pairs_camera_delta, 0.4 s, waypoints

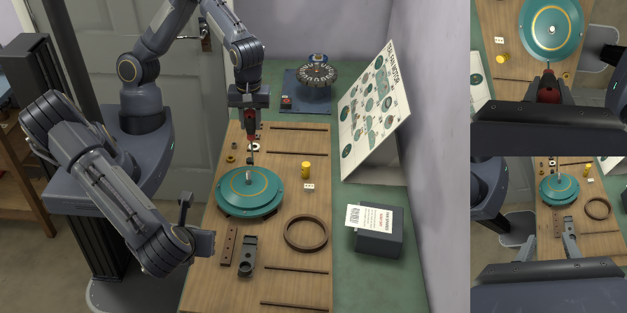R -81 172 943, 16 6 98, 98 6 -17, 50. L 44 -91 1235, 6 75 66, -99 -4 14, 32. Base. Camera 958, -6 -75 -66

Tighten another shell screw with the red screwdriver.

R: rotation rx=+0.0 ry=-0.1 rz=+0.1 | L: position x=-2 y=+1 z=-1 rotation rx=-3.4 ry=-38.3 rz=-33.9 grip=-32 | base forward=+0 left=+0 turn_left=+0.0
